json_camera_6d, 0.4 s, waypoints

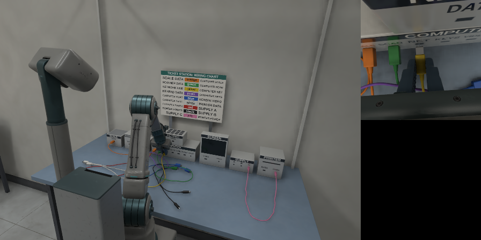R -99 203 1368, 14 68 72, 94 13 -31, 14. Base. Camera 701, 3 -94 -33
{"arm": {"position": [-0.099, 0.203, 1.368], "rotation": [0.307, -0.720, 0.623, 0.941, 0.133, -0.310], "gripper": 0.014}, "base": [0.000, 0.000, 0.000]}

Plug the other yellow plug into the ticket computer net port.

{"arm": {"position": [-0.093, 0.198, 1.383], "rotation": [0.301, -0.727, 0.617, 0.944, 0.135, -0.302], "gripper": 0.000}, "base": [0.000, 0.000, 0.000]}
